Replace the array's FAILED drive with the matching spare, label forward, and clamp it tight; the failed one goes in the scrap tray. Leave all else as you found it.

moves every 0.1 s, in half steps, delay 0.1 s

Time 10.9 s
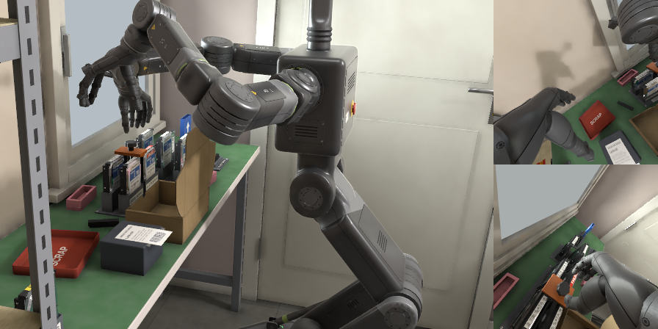C519 R420614650500600500515500599044t515518624i521576625m504576625r488577622l472579609e479564672 L427577567500600500597500477096t515512623i521394624m504394625r487393622l472396602e492562503

hold
hold
hold
hold
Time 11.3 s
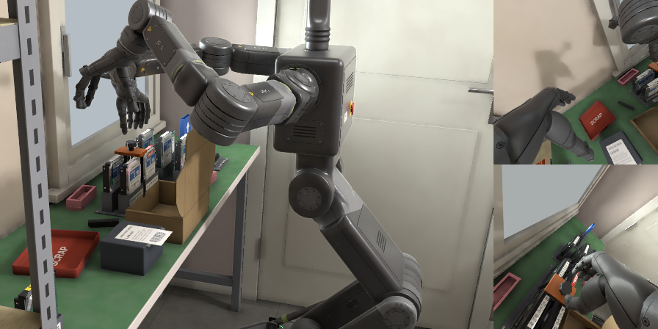C519 R419615650500600500515500599044t515518624i521576625m504576625r488577622l472579609e479564671 L426578566500600500597500477096t515512623i521394624m504394625r487393622l472396602e492562503

hold
R504512501
R504526501
R505538503
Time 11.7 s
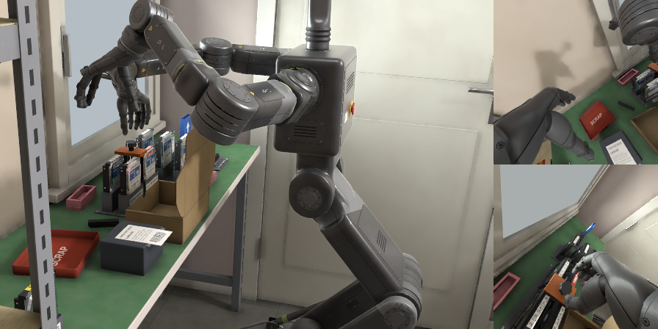C519 R420616650500600500515500599044t515518624i521576625m504576625r488577622l472579609e479564671 L426578566500600500597500477096t515512623i521394624m504394625r487393622l472396602e492562503

R505538503
R505536503
R503528501
R503516501500498500500
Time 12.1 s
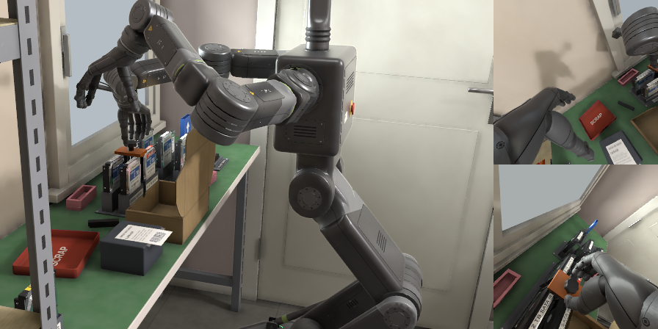C519 R420624650500600500515500599044t515518624i521576625m504576625r488577622l472579609e479569672 L426578566500600500597500477096t515512623i521394624m504394625r487393622l472396602e492562503

hold
hold
R503498503
hold
Rt500505500i500495500m500495500r500494500l500495500
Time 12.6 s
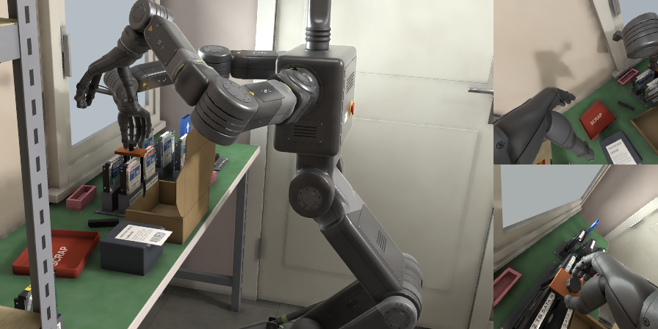C519 R420626650500600500514500599044t515518624i521576625m504576625r488577622l472579609e479570672 L426578566500600500597500477096t515512623i521394624m504394625r487393622l472396602e492562503

Rt500511500i500489500m500489500r500489500l500490500
Rt500511500i500489500m500488500r500488500l500489500
Ri500496500m500493500r500495500
Rt501516495i500493497m500497498r500498500
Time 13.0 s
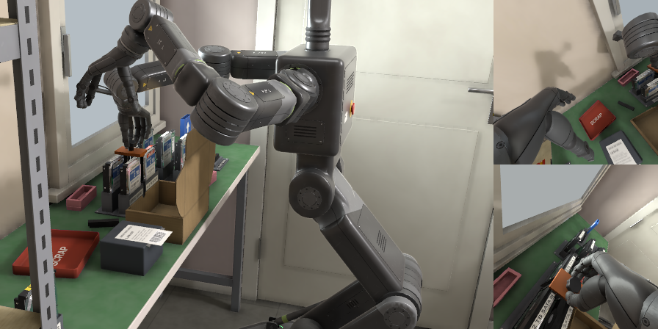C519 R420626650500600500514500599029t515525624i521568626m504569626r488567622l472570609e479570672 L426578566500600500597500477096t515512623i521394624m504394625r487393622l472396602e492562503

Rt504535486i499483494m500493496
R504498501500482500500t506546475i499475490m501488494
R504496501500450500500t504539480i499477492m501488495
R505498503500424500500t503537482e496484582
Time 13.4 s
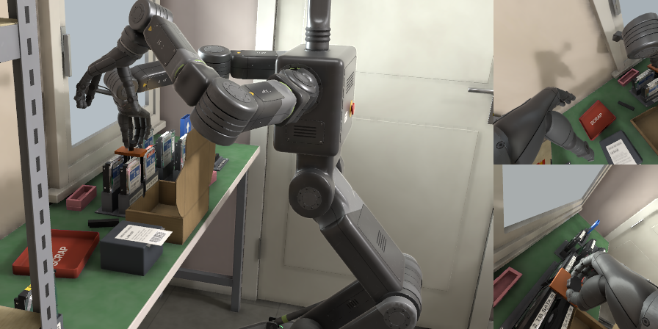C519 R420626650500600500510500600025t516529623i521568625m504569625r488565622l472567609e479570673 L426578566500600500597500477096t515512623i521394624m504394625r487393622l472396602e492562503

R506496504498406501500m501486495e496490594
R508496504498398501500t504540478i499474490m501485494e502504601
R506498504500394500500e513514607
R506496504500392500500t504544476i497470489m500481494r500496500l500496500e518516604
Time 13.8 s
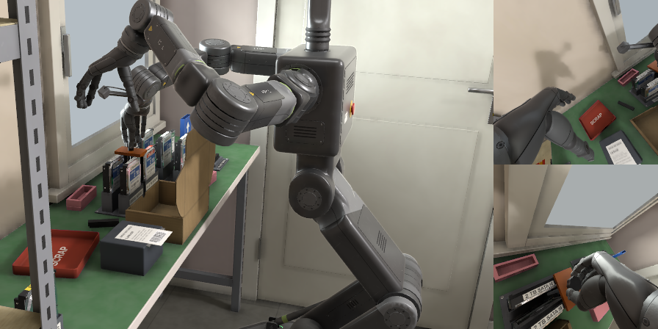C519 R420626649500600500451500587024t517530623i522568625m504570625r488565622l472567609e479568692 L426578566500600500597500477096t515512623i521394624m504394625r487393622l472396602e492562503

R504496505500392500500
R504498505498392501500e528506596
R503498509500390500500t506540479i490485493m501479492
R501498510500392500500t507534484i489490495m502484494r500499500
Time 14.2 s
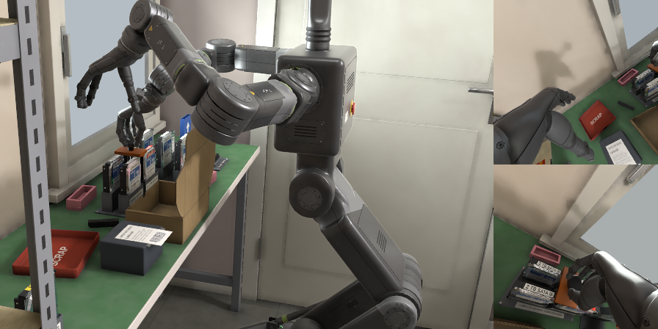C519 R421626649500600500405500531017t513531623i531556623m503570626r488562622l472563609e483569712 L426578566500600500597500477096t515512623i521394624m504394625r487393622l472396602e492562503

R499498511500396500500t507529488i491491496m502485495
R498498513498404501500t505524490i494488495m503486495e523484543
R496496514498432501500t502522491m503482493e515476525
Rt501522492m503481493e504480507
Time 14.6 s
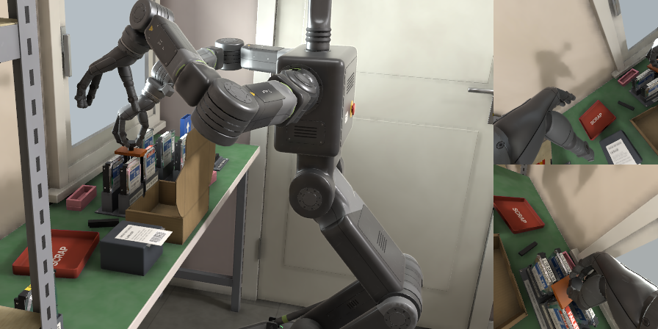C519 R422626649500600500409500459019t517533623i524562625m502571626r487560622l472563609e489569724 L426578566500600500597500477096t515512623i521394624m504394625r487393622l472396602e492562503

Rt501524491i496485495m503480493
Rt501527489i496484494m503480492
Ri497485494
R493498511t500518494i498490497m502487496
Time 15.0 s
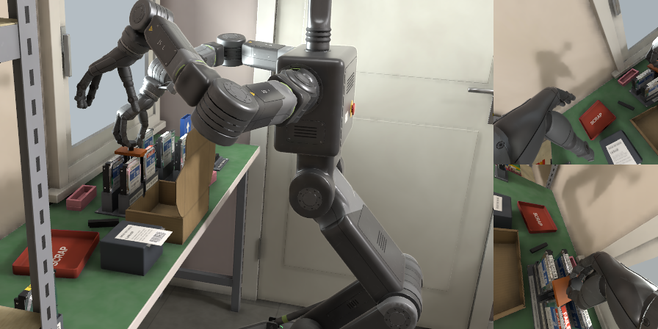C519 R422626649500600500415500447019t517532623i523562625m501571626r487560622l472563609e490567725 L426578566500600500597500477096t515512623i521394624m504394625r487393622l472396602e492562503

R487498513t500504499i499498499m501497499
R482498515t500499500i500501500m500501500r500501500l500501500
R475498515t500499500i500502500m500502500r500502500l500502500
R474498515t498500499i500501500m500503500r500503500l500503500
R474500515t496501499i499501500m500503500r500503500l500503500
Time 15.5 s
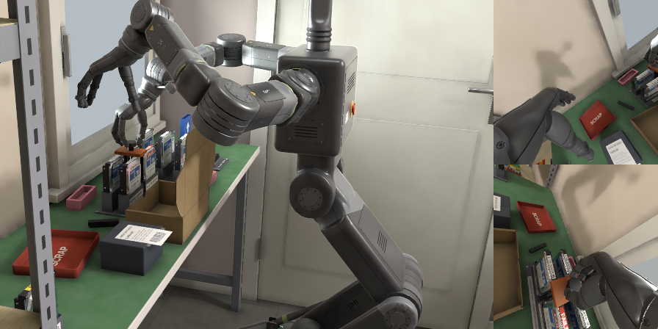C519 R421625649500600500415500447027t522527624i524565625m501571626r487561622l472564609e490567725 L427578566500600500597500477096t515512623i521394624m504394625r487393622l472396602e492562503

R472500510500500500500t494499499i499506500m501506500r500509500l500509500
R463500502t493497499i498510500m501507499r500512500l500512500
R459498491t494498499m502503499r500511500l500511500
R461496477t496500499m502499499
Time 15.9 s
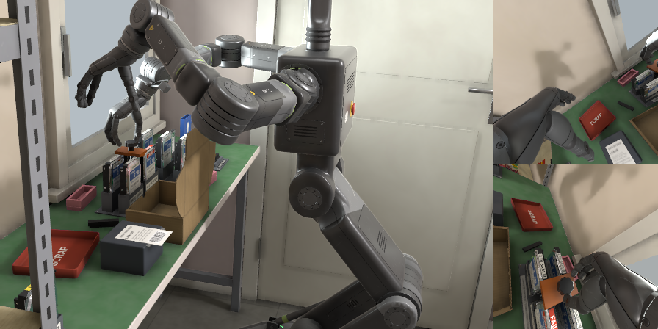C519 R415626652501600500415500447043t516517624i523571625m502578626r487570622l472573610e488568723 L426578567500600500597500477096t515512623i521394624m504394625r487393622l472396602e492562503

R474496467i499501500
R492496458t501503500
R514498459t504504500
R533498468t506503501
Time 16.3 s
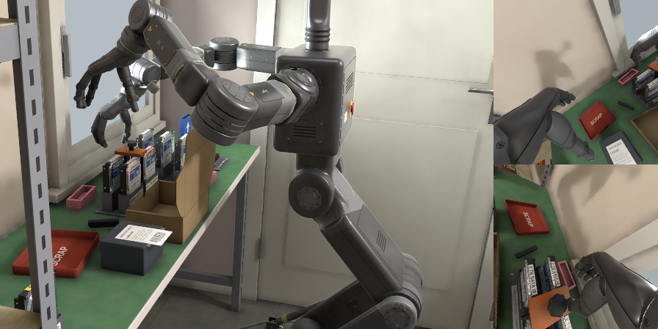C519 R409625646500600500415500447046t508516623i521576625m504577625r487576622l472579610e485569715 L426578566500600500597500477096t515512623i521394624m504394625r487393622l472396602e492562503

R547498482t508499501
R549500507t508494502
R539502529t505491502
R523500543t501490502
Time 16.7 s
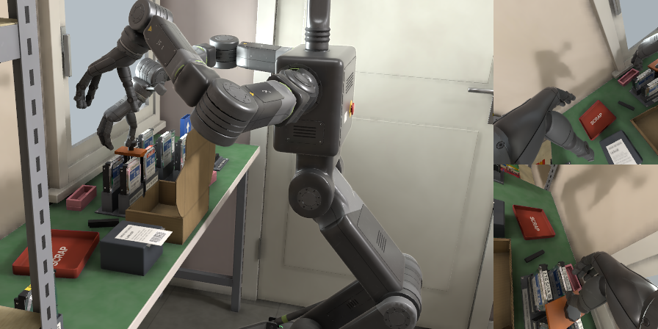C519 R416625641500600500415500447037t517525623i521576625m504577625r487576622l472579610e485567717 L426578566500600500597500477096t515512623i521394624m504394625r487393622l472396602e492562503

R505500545t498491501
R484500541t496493500
R470498529t495497500
R462496513t496500500
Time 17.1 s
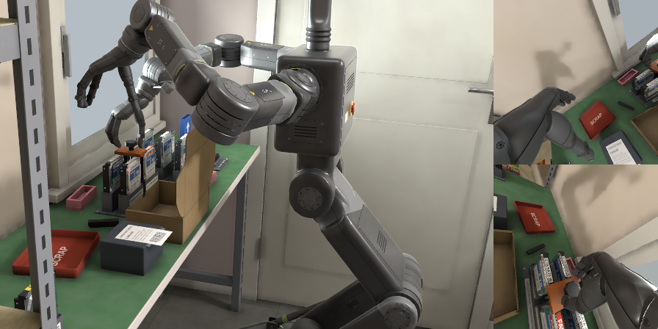C519 R418625649500600500415500447048t519513625i521576625m504577625r487576622l472579610e489567723 L426578567500600500597500477096t515512623i521394624m504394625r487393622l472396602e492562503

R463496496t496503500
R469498477t498504500
R481498464t500507499
R502498457t502506499
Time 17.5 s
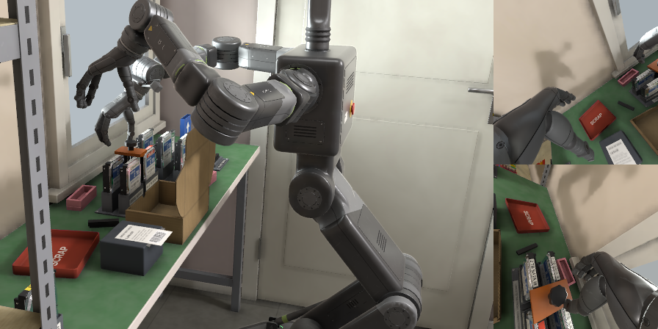C519 R410625650500600500415500447050t512512625i521576625m504577625r487576622l472579610e486568718 L426578566500600500597500477096t515512623i521394624m504394625r487393622l472396602e492562503

R522498459t505506500
R541498471
R549500490t508498501
R548500516t506494501
